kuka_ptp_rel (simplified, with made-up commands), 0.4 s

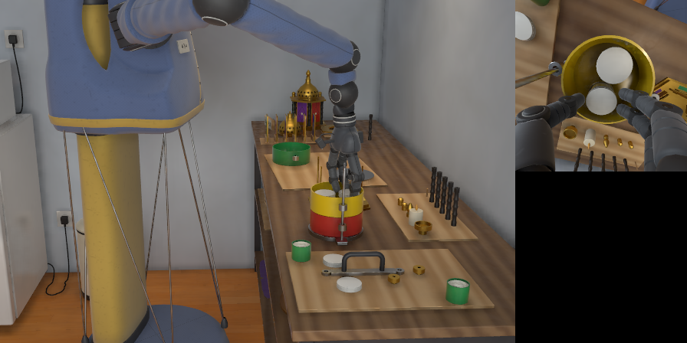R joints 108 53 -124 115 -64 -1 31, 694 -342 127, 8 3 -100, -47 88 -1, 56, tips 0 -39 176, 15 39 178, -15 39 178. Torso joints 745. Base. Camera 753 -2024 677, -17 94 -29, 98 18 0

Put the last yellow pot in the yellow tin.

PTP_REL {A1 4.95, A2 -0.53, A3 1.27, A4 0.27, A5 -5.11, A6 5.97, A7 1.03}
GRIP(59.8)
SET_thumb({thumb_x 0.0, thumb_y 0.0, thumb_z -0.1})
SET_torso({t1 -1.1})
